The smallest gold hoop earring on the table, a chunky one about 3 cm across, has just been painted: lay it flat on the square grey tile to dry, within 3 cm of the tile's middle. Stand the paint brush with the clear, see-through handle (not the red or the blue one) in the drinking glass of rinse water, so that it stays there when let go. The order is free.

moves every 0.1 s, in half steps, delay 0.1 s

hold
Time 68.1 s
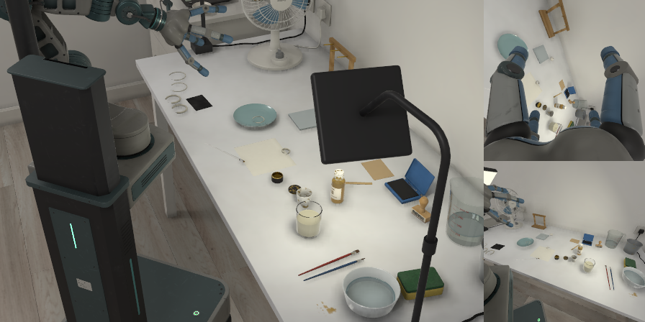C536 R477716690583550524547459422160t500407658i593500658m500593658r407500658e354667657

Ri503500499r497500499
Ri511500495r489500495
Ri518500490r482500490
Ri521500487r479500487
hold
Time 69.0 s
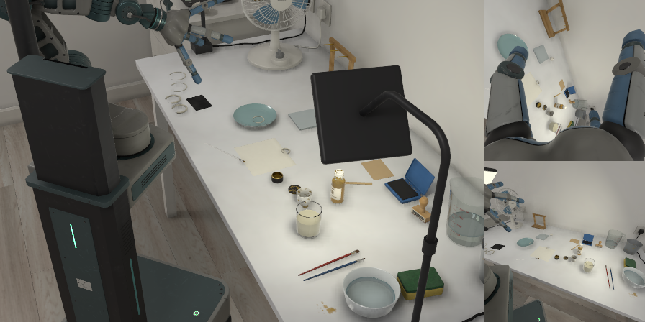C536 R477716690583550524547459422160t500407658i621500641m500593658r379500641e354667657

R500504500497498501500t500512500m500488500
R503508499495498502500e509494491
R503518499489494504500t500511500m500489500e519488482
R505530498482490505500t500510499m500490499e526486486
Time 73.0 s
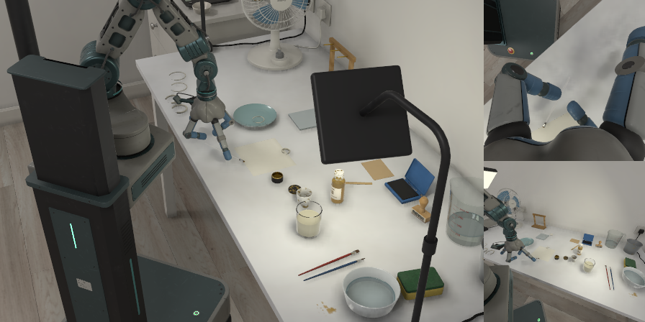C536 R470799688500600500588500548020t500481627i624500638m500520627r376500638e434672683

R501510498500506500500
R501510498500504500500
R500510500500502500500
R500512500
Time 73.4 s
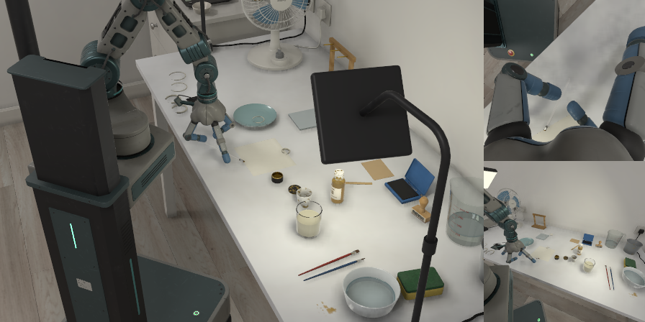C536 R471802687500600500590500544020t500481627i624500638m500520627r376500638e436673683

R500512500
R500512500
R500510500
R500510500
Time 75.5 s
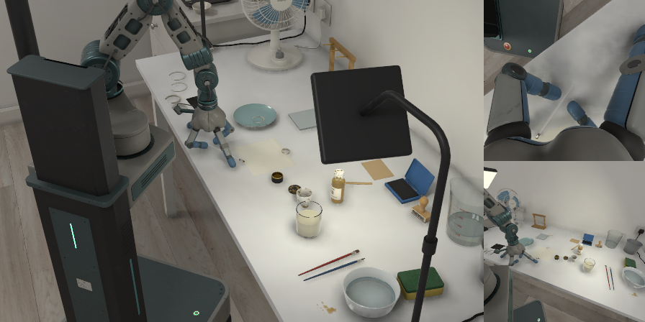C536 R471807687500600500583500555020t500481627i630500632m500520627r371500633e440677683

R499514502499484502500i491500509r508500508
Ri491500509r509500509
R496514498500492500500i490500510r511500510
Ri490500510r512500511
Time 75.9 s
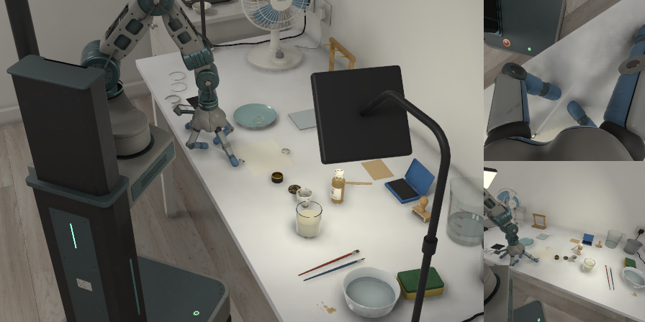C536 R471808687500600500581500559020t500481627i630500632m500520627r370500633e441677684

Ri487500512r513500511
Ri486500512r514500512
R497516501i485500513r514500513
R496518503t500505500i492500508m500495500r507500507
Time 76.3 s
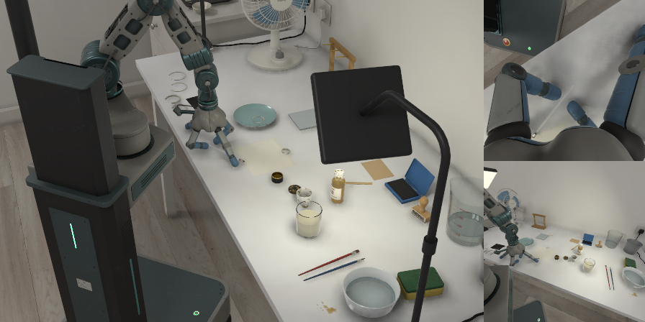C536 R471808687501600500581500559020t500481627i630500632m500520627r372500634e441677684

Ri493500507r505500505
Ri494500506m500495500
Rt500505500m500495500
Rt500505500m500495500
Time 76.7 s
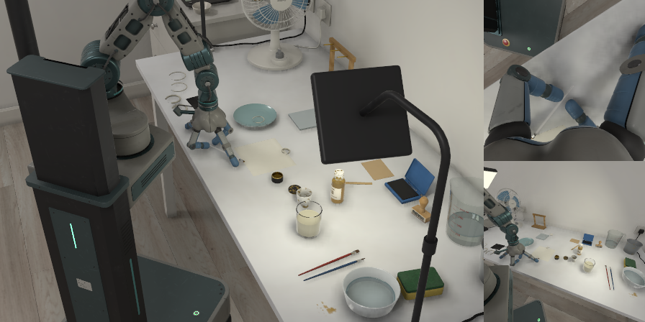C536 R471808687500600500580500559010t500485627i630500632m500515627r369500631e441677683

Rm500495500
Rt500505500m500495500
Rt500505500m500495500
Rt500501500m500499499
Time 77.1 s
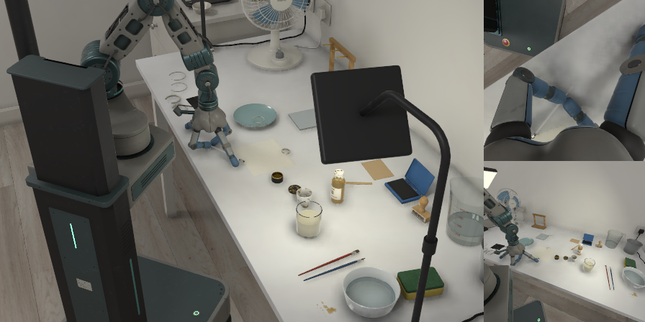C536 R471808687500600500580500559000t500491627i630500631m500509628r369500631e441677683

Rt500501499i492500508m500497498r508500508
Rt500501498m500496497
Rt500502499
R496512500m500497498
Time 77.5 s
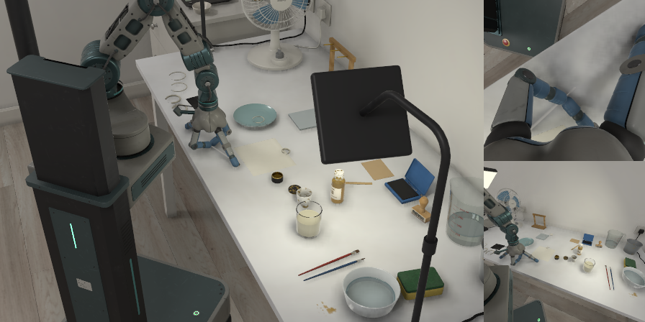C536 R471808687500600500580500559000t500492627i630500631m500508627r369500631e441677683

R496504500
R497496501
R497490501
R498482499r507500507
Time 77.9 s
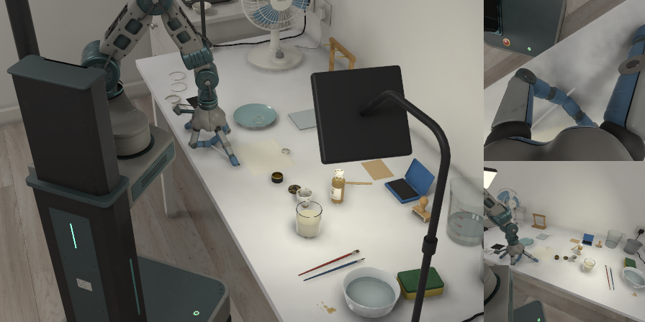C536 R471807687500600500580500560000t500493627i627500635m500508628r372500634e440677683

R500476500i494500506r506500506
R500472500i493500506r507500506
R500466500i493500506r507500506
R500472500i493500505r507500505
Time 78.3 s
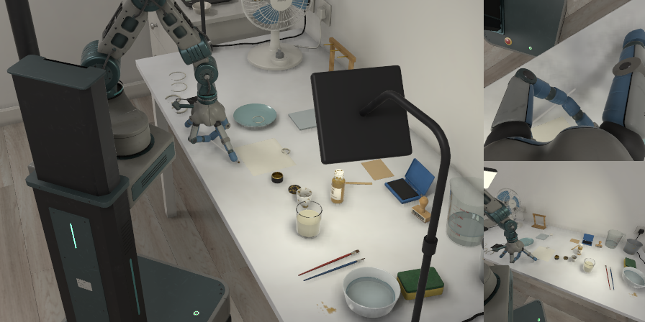C536 R470801687500600500579500562000t500493627i620500642m500508628r380500642e436674683

R500486500i493500505r507500505
Ri493500505r507500505
Ri493500505r507500505
Ri494500504r507500504
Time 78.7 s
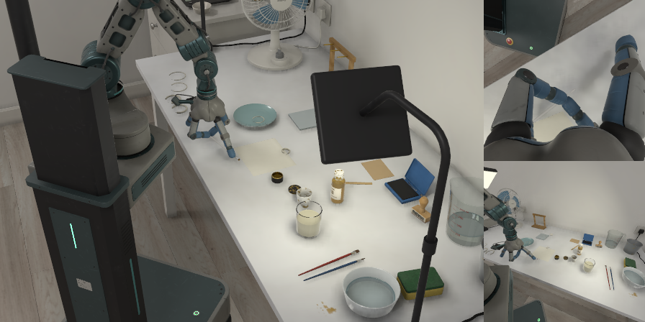C536 R470798687500600500579500562000t500493627i612500648m500508628r388500647e433671683

R504496497500502500500t500502498i495500503m500496496r506500504
R508490493501506498500i496500503r507500504
R513476486504512495500i495500503r507500504
R520460476507518494500i495500503r507500503
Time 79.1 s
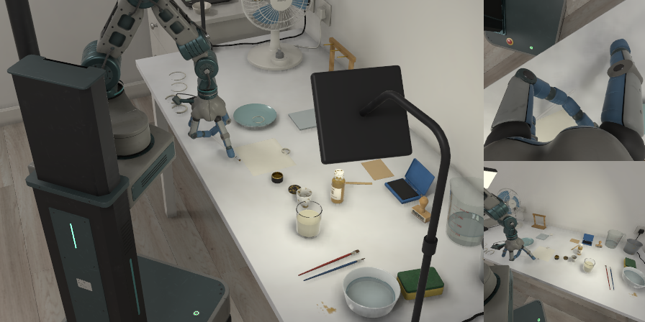C536 R472797686501600501581499559000t500493627i606500652m500508628r395500652e433671682

R528446469511526492500i499500501r506500503
R535438463511532490500i498500501
R537436460511534490500
R538440456511534490500i502500499r502500501
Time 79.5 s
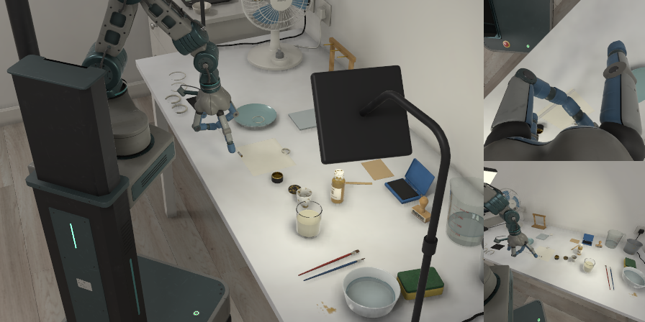C536 R478785680508599507590489541000t500493627i603500654m500508628r400500655e426666678

R541448455510534489500i501500499r502500501
R544456452510534489500
R547462451508534488500i501500499
R549466448508534488500i499500501e514492504
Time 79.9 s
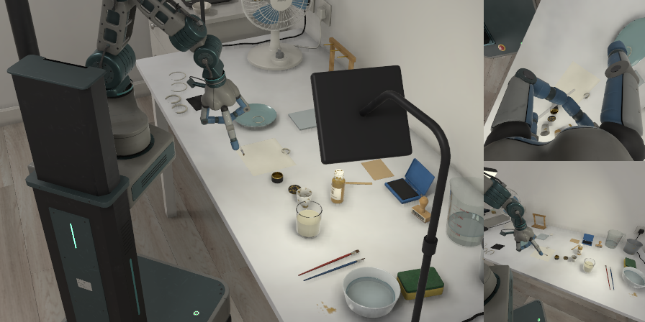C536 R487774670519598511597480516000t500493627i603500653m500508628r401500655e422663676

R548468450506536487500i497500501
R551470449506536487500i498500501
R546468449508534488500i501500499e521496499
R547468447508534488500i498500501e522496499
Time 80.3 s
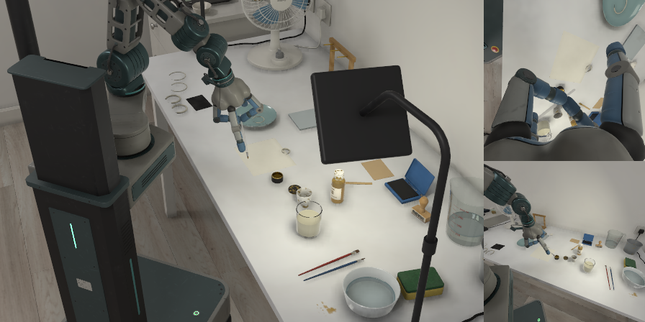C536 R498767659530595509595471490000t500493627i601500654m500508628r402500655e425662676

R550470450506536487500e521498497
R548468450506536487500
R548468450506534487500
R551472449508534488500
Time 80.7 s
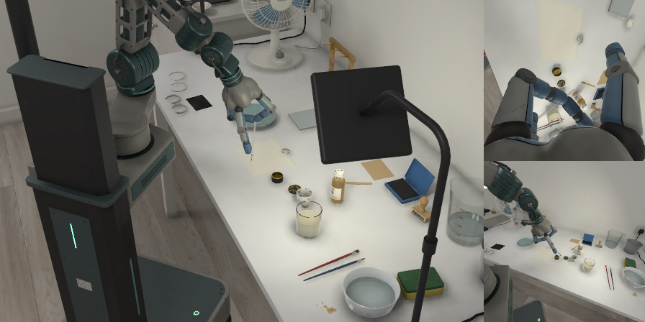C536 R508760648540591505586464464000t500493627i600500655m500508628r402500655e430662675

R551476447510534489500
R554482441514534489500
R558488437516532490500
R561496436519530491500
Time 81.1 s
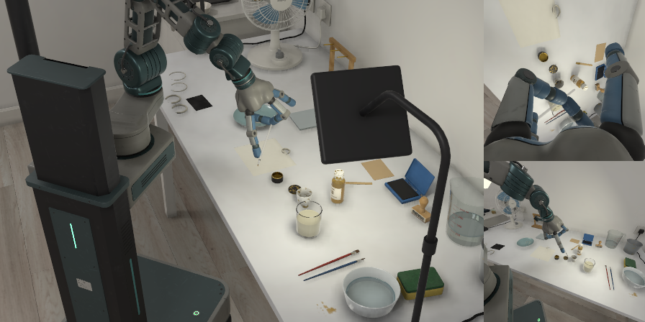C536 R520755636548588501571463440000t500493627i600500655m500508628r402500655e437662671

R562500434522528490500
R563500432523528489500
R563500432524528491500
R563502432524528491500
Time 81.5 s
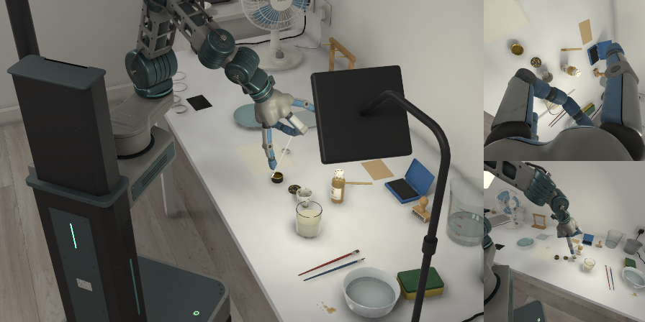C536 R532755624553585504556469423000t500493627i600500655m500508628r402500655e450665660

R564502433523528489500t500502499i499500500m500495495
R564502433523528489500
R563500432522528490500
R563502432524530491500i498500501
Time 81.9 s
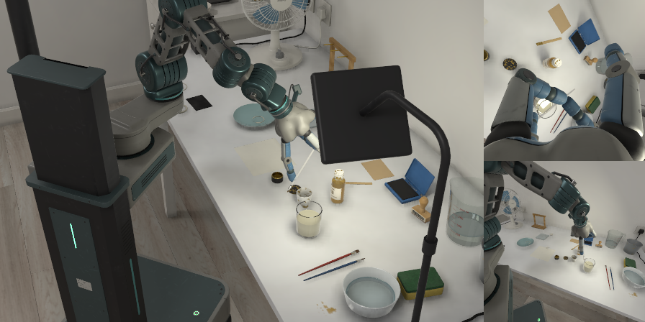C536 R548755607559580507534483408000t500493627i599500655m500508628r402500655e462670646

R560502438522528490500
R552500445519524491500
R542500458515518492500
R529500472510512493500
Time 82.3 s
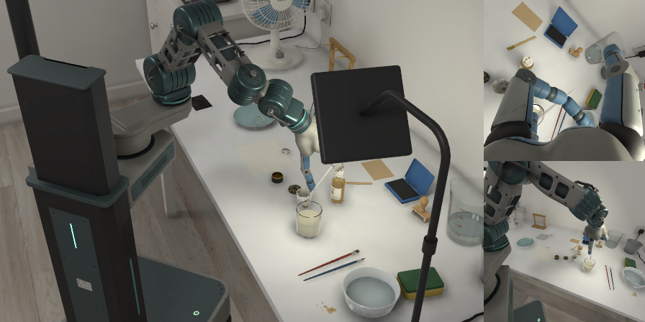C536 R559755596564577507517495402000t500493627i597500656m500508628r402500655e471676634

R514500484504508495500
hold
R501500498500500500500
hold
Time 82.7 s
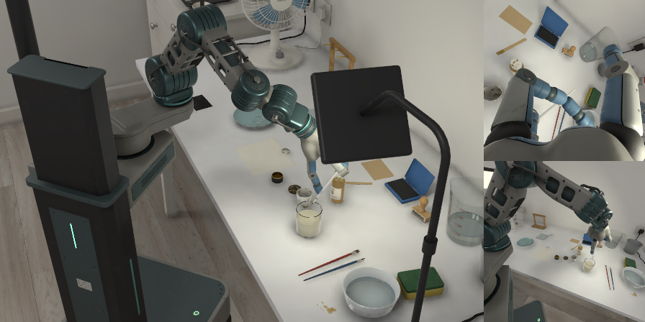C536 R562755592567574507510500401000t500493627i597500656m500508628r402500655e474678630

R500500500
R499504502
R499510502
R497524501
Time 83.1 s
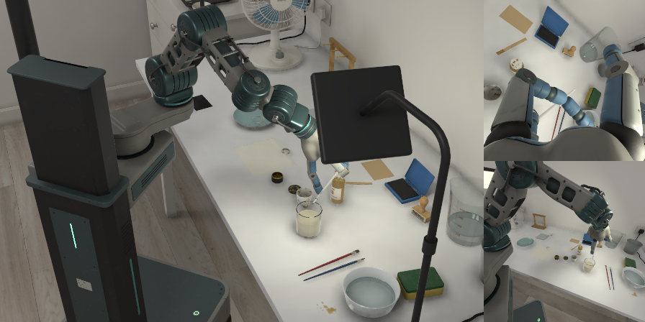C536 R563756592566574507511500401000t500493627i597500656m500508628r402500655e474678630

R496536503e502516496
R490536502e500516496
R481528502e491510500
R470516497e484502501
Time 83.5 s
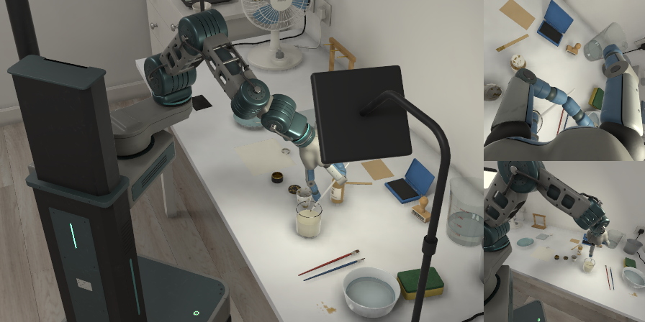C536 R561763592566574507511500401000t500493627i597500656m500508628r402500655e474680629

R461506497e479494503
R455502497e477488502
R453498496
R456496495
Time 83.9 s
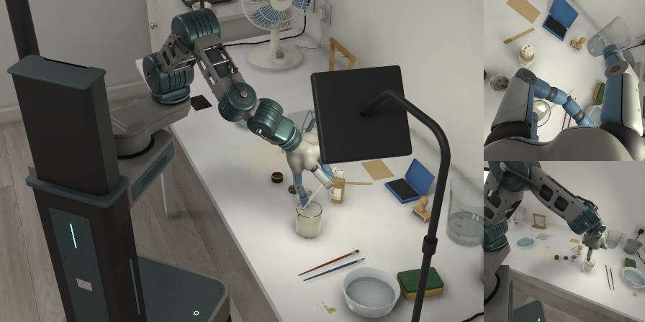C536 R554764592567574507511500401000t500493627i597500656m500508628r402500655e470680630

R456498495
R453504496
R453508496
R456510495501500498500
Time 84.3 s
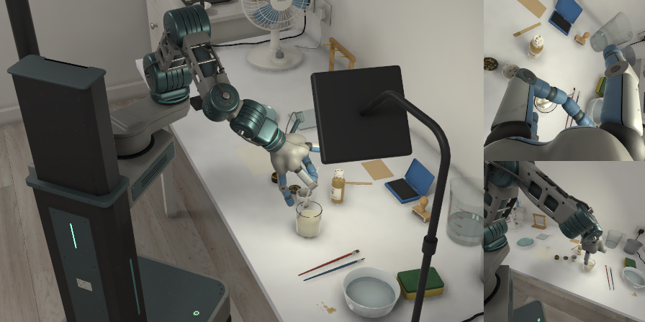C536 R543764590567574507511499401000t500493628i597500656m500507627r402500656e465677630

R458512496
R458514496
R460516497
R464518496501500498500
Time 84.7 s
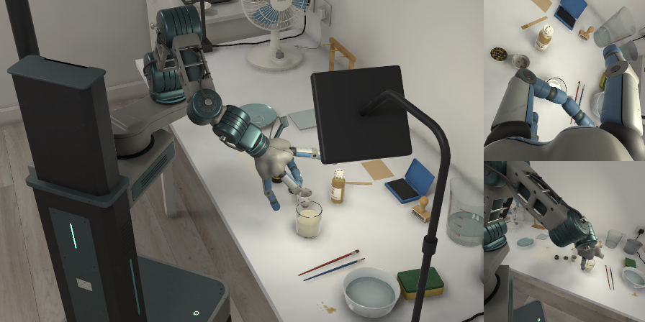C536 R535766590568573507510499401000t500492628i597500656m500507627r402500656e460677629

R470522497t500501498i503500499m500497497r498500499
R478524496t500501499i507500496m500498498r494500497
R481526498501500498500i509500495r491500495
R483524499i509500494r491500495
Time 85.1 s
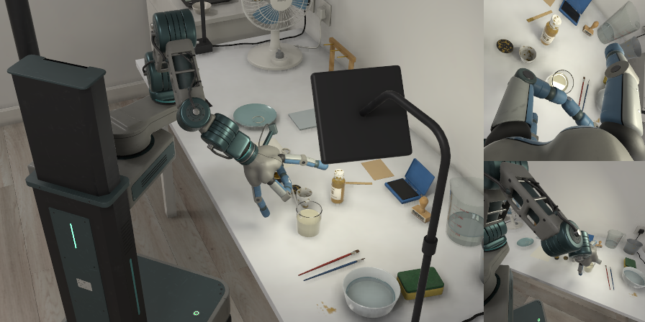C536 R528771589568573507511500401000t500492628i601500654m500507627r399500654e458678627

R487518499i507500496r492500496
R494510499i505500497m500498499r495500497e502500492
Re505496494
hold
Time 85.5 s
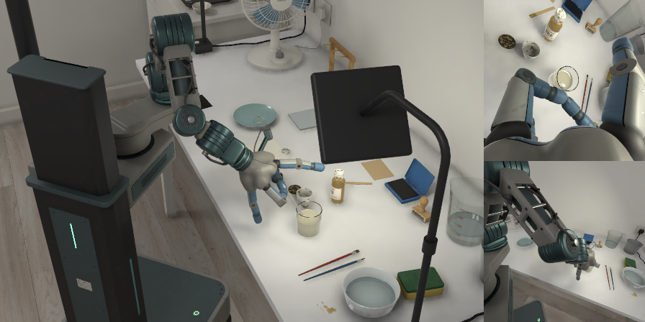C536 R526775589569572507511500401000t500492628i609500649m500507627r390500649e457679625

Rt500502498i502500499r499500499
hold
Rt500501499i501500500m500499499
Rt500500501i499500501m500500499r501500500
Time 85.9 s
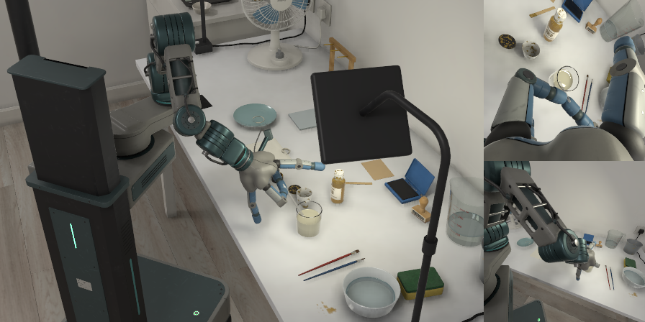C536 R526775589569572507510500401000t500492628i611500648m500507627r390500648e457679624

Rt500498500i498500501m500502500
Rt500495500m500505500
Rt500489499i504500497m500512500r495500497
Rt500490499i509500493r490500494
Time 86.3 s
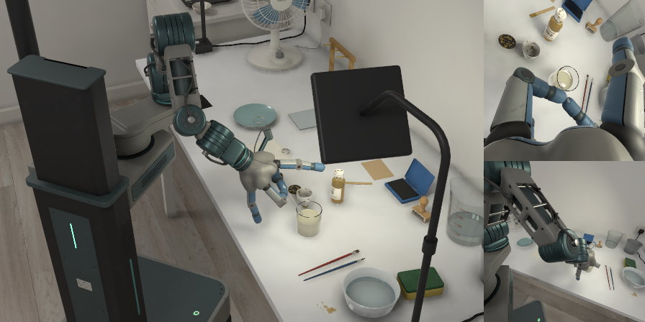C536 R526775589569572507510500401002t500489628i609500649m500510627r391500649e457679624

Ri511500491m500508500r490500493
Ri510500492r492500494
Rr494500495
Ri504500497
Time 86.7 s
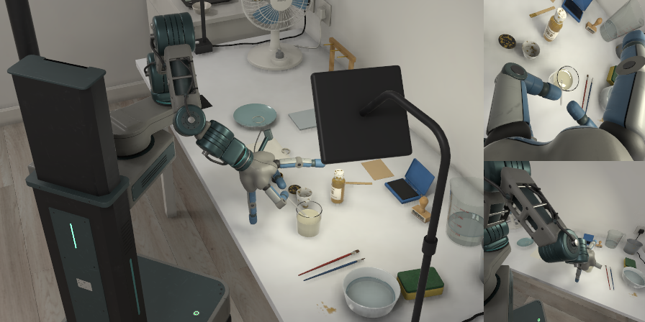C536 R526775589569572507510500401019t500481627i619500642m500519627r380500642e457679624

Ri502500498
hold
Rr499500499
hold
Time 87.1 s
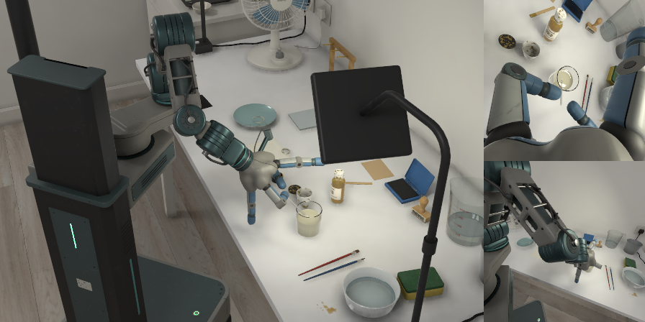C536 R526775589569572507510500401020t500480627i624500638m500519627r377500639e457679624

hold
R496492498499500502500
R490482498498500504500
R481466498498500508500
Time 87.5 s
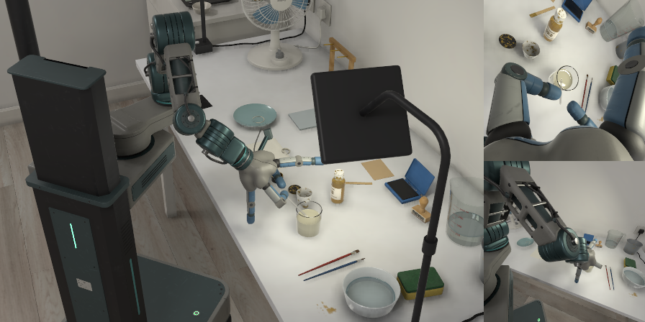C536 R525774588568573507510500401020t500480627i624500638m500519627r376500638e457678625

R474450499499500513500
R470432497499500517500
R471422500499498522500t500494500m500506500
R479426508496494522500t500483508m500518510
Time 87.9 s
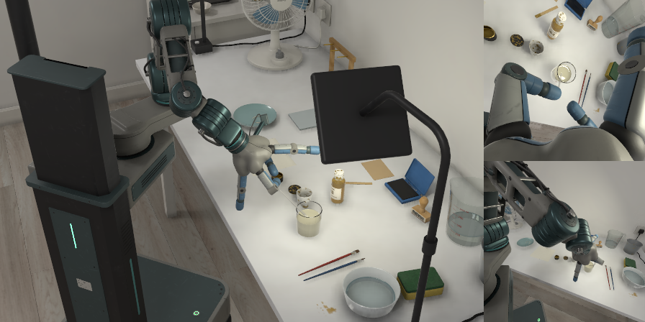C536 R519762588561579506510499401020t500480627i624500638m500520627r376500638e455672632

R492438518493488519500t500478523m500529530
R504462535490478513500t500471528m500529528
R511484547486472507500
R516500556485468504500t500488509m500510506
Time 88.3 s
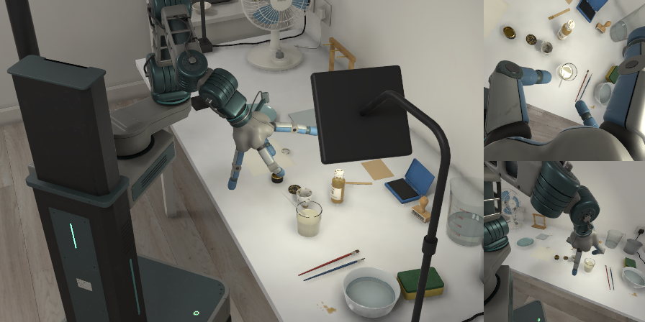C536 R518751593550586507522495403077t500452653i624500638m500548654r376500638e454667642

R518506561484464501500m500504502
R518510561485464500500
R518510561485464500500
R518510561485466500500
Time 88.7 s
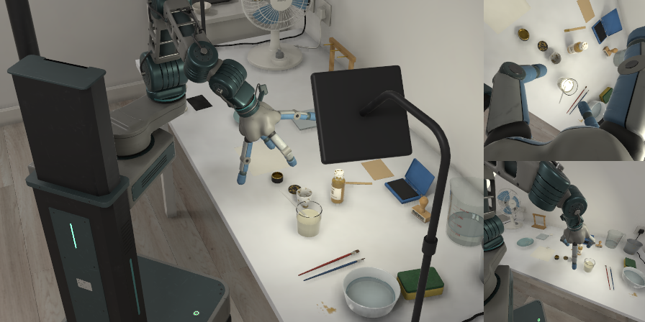C536 R521753606548587509546484413090t500445657i624500638m500555657r376500638e453666649

R518510561485466500500
R517508563485464500500
R518508561485464500500
R520510562485466500500
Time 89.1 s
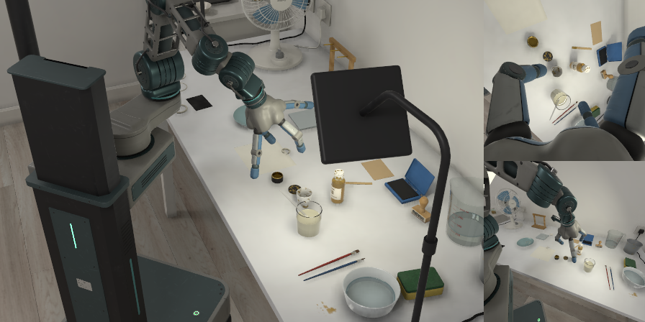C536 R525755619546588511567474430091t500445657i624500638m500555657r376500638e452665655

R520510562483466499500
R517510563483464499500
R517510563485464500500
R518510561485466500500
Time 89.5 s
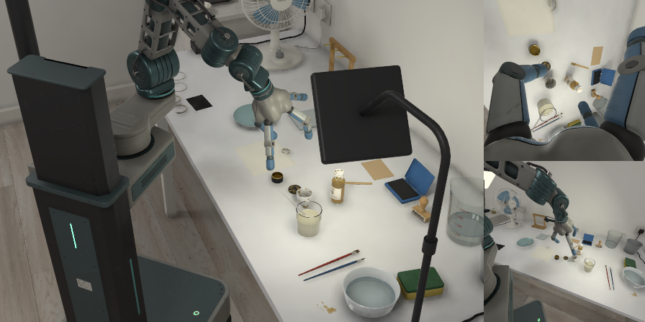C536 R529757633543589512582467454091t500445657i624500638m500555657r376500638e451665661

R518510561485466500500
R518508561485464500500
R520508562485464500500
R520510562483466499500
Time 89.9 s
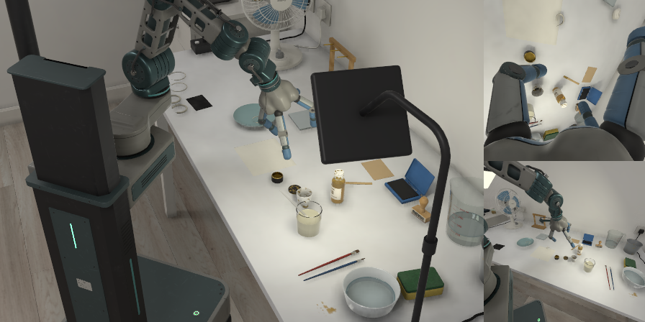C536 R533759646540591513591463481091t500445657i624500638m500555657r376500638e451666665

R518510561483466499500
R517508563485464500500
R518510561485466500500
R517518559487470499500
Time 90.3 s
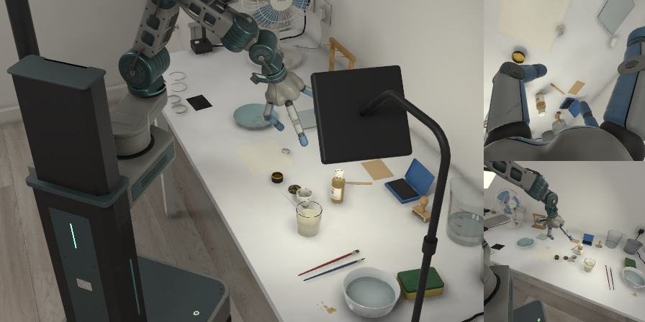C536 R536761657538592513592461506091t500445657i624500638m500555657r376500638e452666669

R516528556489474499500
R515542549491482500500
R513554544494490499500
R510564540
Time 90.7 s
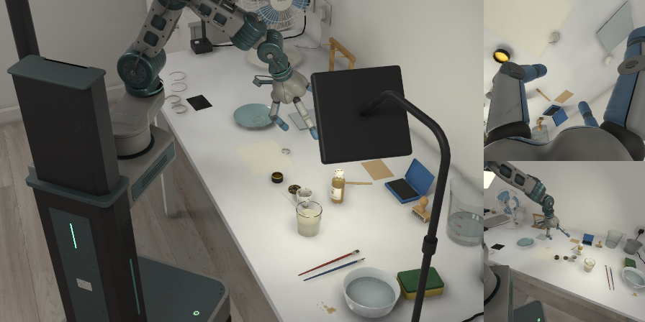C536 R540769670535593511589463528091t500445657i624500638m500555657r376500638e457669673

R510568536
R510564531
R507556528
R504540520e514526509
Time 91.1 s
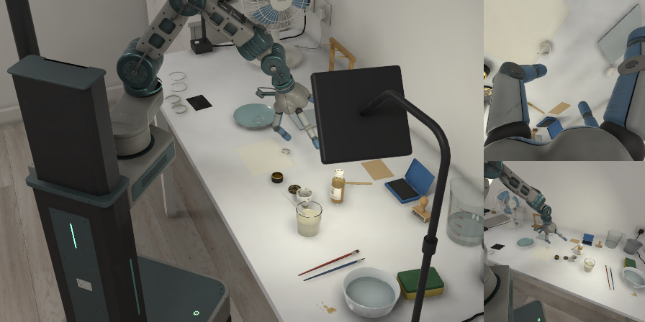C536 R542783678535593511588463529091t500445657i624500638m500555657r376500638e464674675

R503524512
R500510504
hold
hold
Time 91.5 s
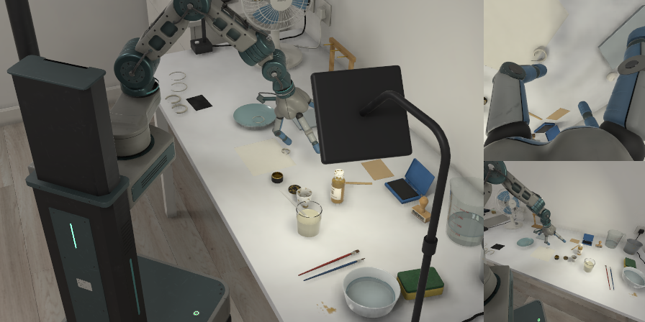C536 R542787680536593511588463529091t500445657i624500638m500555657r376500638e467678676

hold
R496510503
R493520506
R489526508
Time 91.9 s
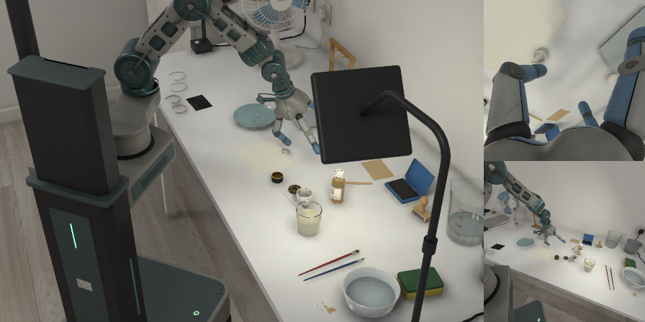C536 R542788680536593511588463529091t500445657i624500638m500555657r376500638e467678676

R490526507503498499500
R494522504
R499516502500500500500
R501508507
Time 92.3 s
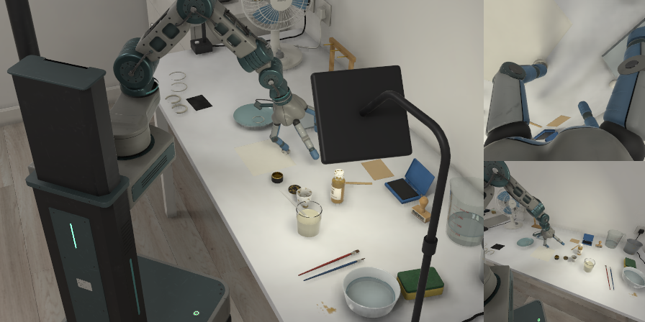C536 R540793681536593512588462529091t500445657i624500638m500555657r376500638e469680676

R502502514
R505500522
R508500530
R508500535
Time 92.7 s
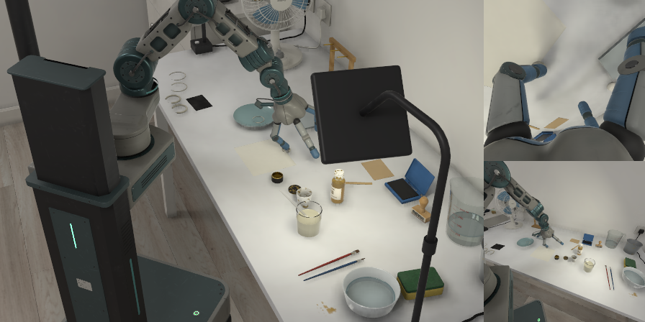C536 R541795685536593512588462529091t500445657i624500638m500555657r376500638e469681678

R508498535
R508500530
R507500528
R506500525
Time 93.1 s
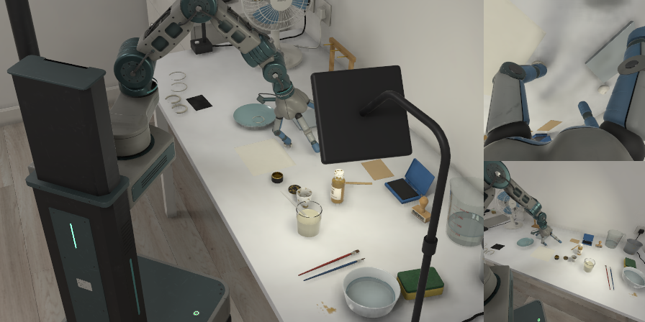C536 R543795692536593512588462529091t500445657i624500638m500555657r376500638e470682681

R505500527
R506500520
R505498513
R500484504
